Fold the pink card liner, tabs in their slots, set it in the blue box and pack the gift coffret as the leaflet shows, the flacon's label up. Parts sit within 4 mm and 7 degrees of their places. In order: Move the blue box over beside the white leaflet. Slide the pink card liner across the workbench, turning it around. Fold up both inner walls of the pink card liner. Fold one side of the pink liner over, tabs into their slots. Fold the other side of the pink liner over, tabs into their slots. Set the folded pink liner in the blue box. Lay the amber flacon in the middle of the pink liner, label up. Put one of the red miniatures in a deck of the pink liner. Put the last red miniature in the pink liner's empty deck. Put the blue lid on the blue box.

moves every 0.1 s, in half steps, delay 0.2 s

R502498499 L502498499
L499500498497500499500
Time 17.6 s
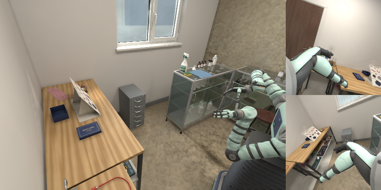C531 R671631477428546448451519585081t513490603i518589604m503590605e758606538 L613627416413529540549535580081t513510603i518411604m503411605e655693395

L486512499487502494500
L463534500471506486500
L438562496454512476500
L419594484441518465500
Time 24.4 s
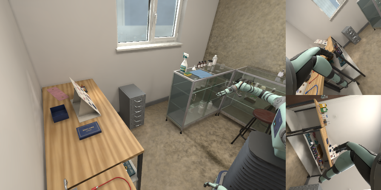C531 R688666528446582520423463448081t513490603i518589604m503590605e798660540 L592683330482595525555531423081t513510603i518411604m503410605e679670307

R547524478470494476500e518502492
R539516480475494480500e515502494
R532510484479494484500e511502496
R525506488484494488500e508500498
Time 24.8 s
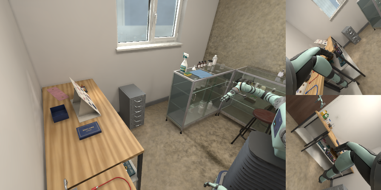C531 R699673522465594496418467454081t513490603i518589604m503590605e803661538 L592683330482595525555531423081t513510603i518411604m503410605e679669307

R518500492491496492500e503500498
R511498496e502500499
hold
hold
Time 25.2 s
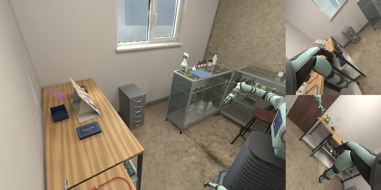C531 R704675520473595486417469454081t513490603i518589604m503590605e804661537 L592683330482595525555531423081t513510603i518411604m503410605e679669307

hold
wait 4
R504496500
hold
hold
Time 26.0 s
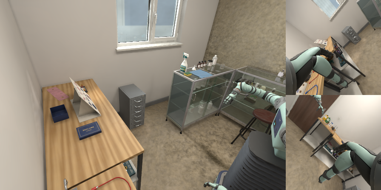C531 R705675520473595486417469454081t513490603i518589604m503590605e804661537 L592683330482595525555531423081t513510603i518411604m503410605e679670307

hold
B501500500
B505501500
B510501500
B514502500
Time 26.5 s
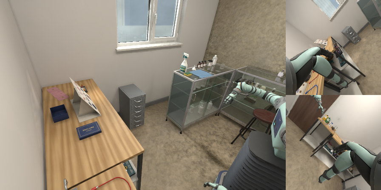C531 R704675520473595486417469454081t513490603i518589604m503590605e803661538 L592683330482595525555531423081t513510603i518411604m503410605e678670308

B518503500
B523503500
B528503500
B531504500
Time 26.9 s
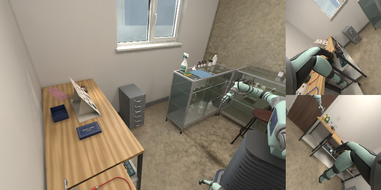C531 R697675524473595486417469454081t513490603i518589604m503590605e796661541 L584683334482595525555531423081t513510603i518411604m503410605e671670312

B535505500
B539506500
B543506500
B546506500
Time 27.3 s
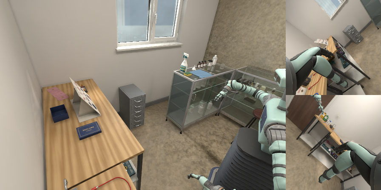C531 R683675531473595486417469454081t513490603i518589604m503590605e782661549 L571683341482595525555531423081t513510603i518411604m503410605e657670319

B550506500
B553507500
B556508500
B559508500
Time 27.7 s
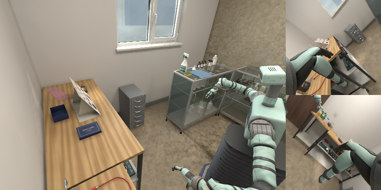C531 R664675542473595486417469454081t513490603i518589604m503590605e763661560 L551683352482595525555531423081t513510603i518411604m503410605e638670330

B561508500
B563509499
B565509499
B567509500
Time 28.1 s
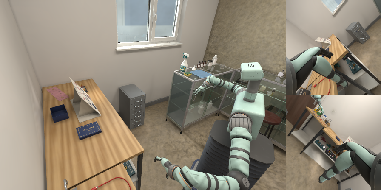C531 R639675555473595486417469454081t513490603i518589604m503590605e739661573 L526683366482595525555531423081t513510603i518411604m503410605e613670343

B569509500
B570509500
B571510500
B572510500
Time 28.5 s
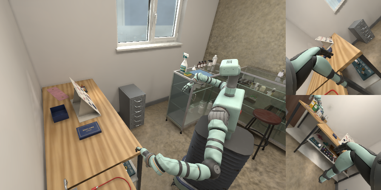C531 R612675570473595486417469454081t513490603i518589604m503590605e712661588 L499683381482595525555531422081t513510603i518411604m503410605e586670358

B573510500
B572510500
B572510500
R503496498498500501500 B572509500
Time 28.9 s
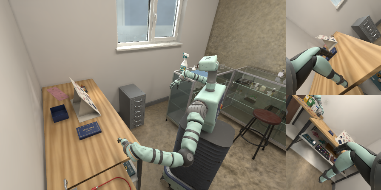C531 R583675586473595486417469454081t513490603i518589604m503590605e683661603 L470683396482595525555531422081t513510603i518411604m503410605e557670374

B571509500
R503498501500500500500 B570510500
B569510500
B567509500
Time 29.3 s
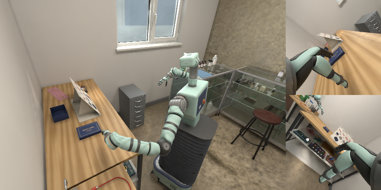C531 R555675601473595485417469454081t513490603i518589604m503590605e654661619 L442683412482595525555531422081t513510603i518411604m503410605e529670389

B566508500
B564508499
R505498501 B562508499
B559508500
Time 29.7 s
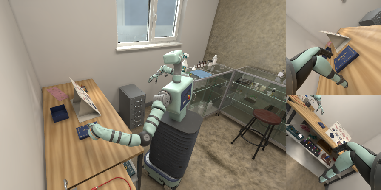C531 R528675616473595485417469454081t513490603i518589604m503590605e628661633 L415683426482595525555531422081t513510603i518411604m503410605e503670404

B556508500
B554508500
B551507500
B547506500
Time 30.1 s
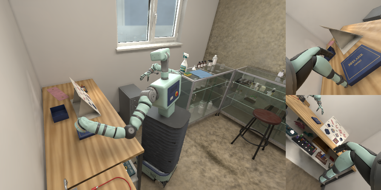C531 R506675628473595485416469454081t513490603i518589604m503590605e606661645 L393683439482595525555531422081t513510603i518411604m503410605e480670416

B543506500
B540506500
B536505500
B532504500
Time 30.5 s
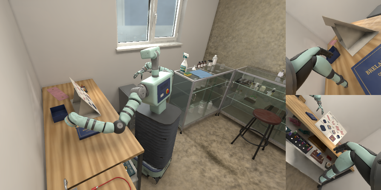C531 R488675638473595485417469454081t513490603i518589604m503590605e588661655 L375683448482595525555531422081t513510603i518411604m503410605e462670425

B528504500
B524503500
L504496500 B519502500
B515502500
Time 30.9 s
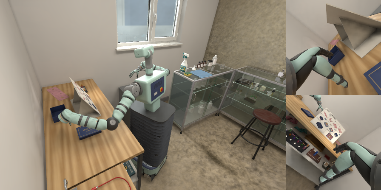C531 R477675644473595485416469454081t513490603i518589604m503590605e577661661 L364683455482595525555531422081t513510603i518411604m503410605e451670432

B511502500
B506501500
hold
hold
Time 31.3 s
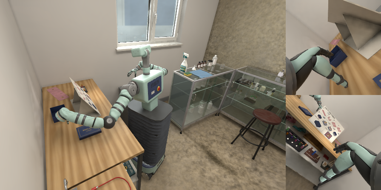C531 R472675646473595485416469454081t513490603i518589604m503590605e572661664 L359683457482595525555531422081t513510603i518411604m503410605e447670434

hold
hold
hold
hold
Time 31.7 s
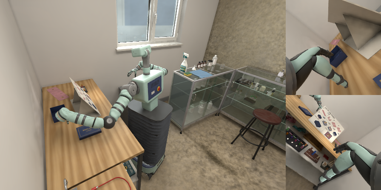C531 R473675646473595485417469454081t513490603i518589604m503590605e572661664 L360683457482595525555531422081t513510603i518411604m503410605e447670434

hold
hold
E504504
E522524
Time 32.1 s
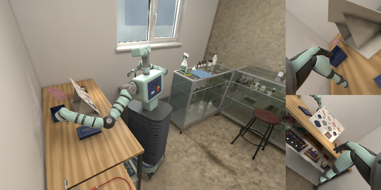C531 R473675646473595485417469454081t513490603i518589604m503590605e572661664 L359683457482595525555531422081t513510603i518411604m503410605e447670434

E549552
E571577
E578584
E563568
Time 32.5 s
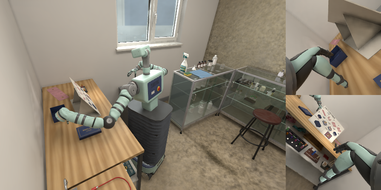C531 R473675646473595485417469454081t513490603i518589604m503590605e572661664 L359683457482595525555531422081t513510603i518411604m503410605e447670434

hold
hold
hold
hold
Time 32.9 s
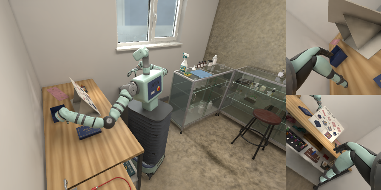C531 R473675646473595485417469454081t513490603i518589604m503590605e572661664 L360683457482595525555531422081t513510603i518411604m503410605e447670434

hold
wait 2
L484502512t500495501i500505501m500505500
L461506528t500490501i500510501m500511500
L443510540t500489501i500512501m500512500
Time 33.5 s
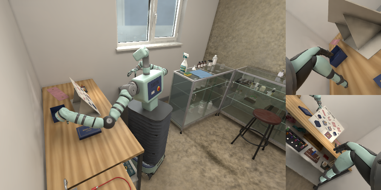C531 R473675646473595485417469454081t513490603i518589604m503590605e572661664 L358684458482595525555531422081t513509604i518412605m503411605e445670435

L434514548500498500500t500487500i500512500m500512500
L431516552t500489500i500511500m500512500
L431516556500498502500t500489500i500511500m500512500
L440518561t500498500i500503500m500505500
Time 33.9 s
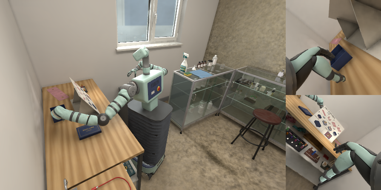C531 R472675646473595485416469454081t513490603i518589604m503590605e572661664 L343688468483595525556531423055t513495605i518427606m504426605e432669443

L450518564t500488499i500505499m500502499
L465514553t500499500i500502500m500502500
L477510540t500496500i500505500m500505500
L489502522t500498500
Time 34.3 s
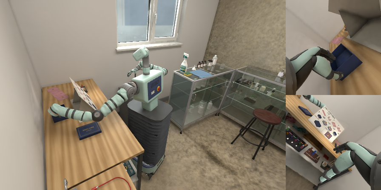C531 R473675646473595485416469454081t513490603i518589604m503590605e572661664 L332692481482595525556531423040t513486604i518434605m504433605e422670453

Lt501488498i500507499m500503499
Lt502473493i500517496m500507498
Lt500498500i500502500m500501500
Lt499508502i500495501m500499501
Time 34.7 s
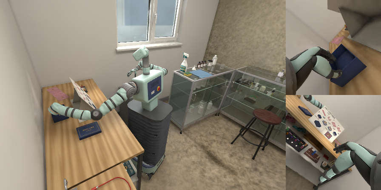C531 R473675646473595485417469454081t513490603i518589604m503590605e572661664 L330693484482595525556531423023t514476603i518443604m504438604e420670455

hold
L502498502t499506501i500497501m500500501
L504510499
L506524499i500501500m500502500
